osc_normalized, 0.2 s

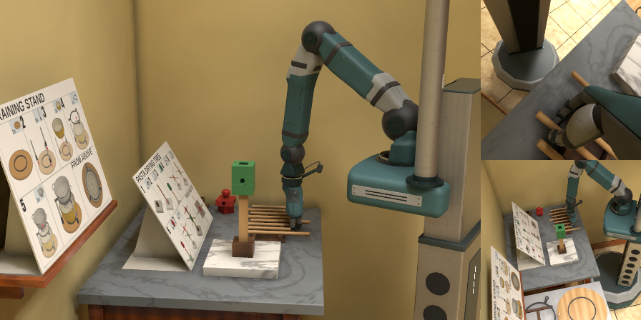R 411 -63 26, 27 -54 -80, -35 72 -60, 10, tips 15 33 125, 22 58 126, 4 59 125. Base. Camera -518 1695 754, 53 -81 -26, -84 -54 0

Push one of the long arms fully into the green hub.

[0.000, 0.000, 0.000, 0.000, 0.000, 0.000, 1.00, 0.006, 0.065, -0.020, -0.005, -0.015, -0.012, 0.000, -0.028, -0.010, 0.000, 0.000, 0.000]
